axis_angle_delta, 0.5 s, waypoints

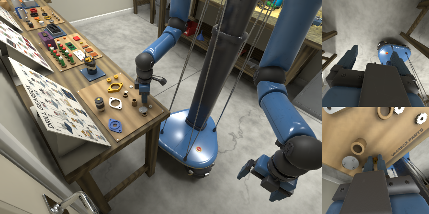R 358 -170 827, 0 0 -100, -76 -65 0, 15. L 477 404 924, 0 0 -100, 0 -100 0, 94. Base. Camera 832 242 1484, -56 -36 -75, -61 79 7

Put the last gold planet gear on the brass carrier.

right position: 0.5 -8.3 5.6; rotation: 0.01 0.00 -1.00 10.6; gripper: 0.6
left position: 0.0 0.0 0.0
base: 0.0 0.0 0.0
